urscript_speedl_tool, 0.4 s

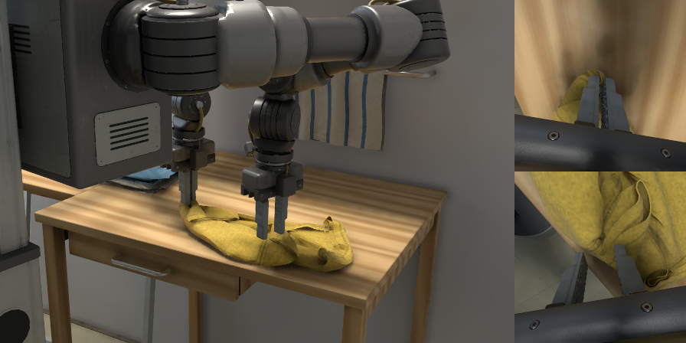R 37 459 1084, 0 100 0, 75 0 66, 32. L -134 471 1274, 0 100 0, 71 0 71, 5. Base. Camera 524, 1 31 95, 100 -3 0

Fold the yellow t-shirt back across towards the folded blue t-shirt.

speedl(in_tool([0.030, -0.038, 0.007, 0.00, 0.00, 0.00]), a=5) # right
rq_move(181) # right
speedl(in_tool([0.000, 0.000, 0.000, 0.00, 0.00, 0.00]), a=5) # left
rq_move(239) # left
set_base([0.000, 0.000, 0.000])
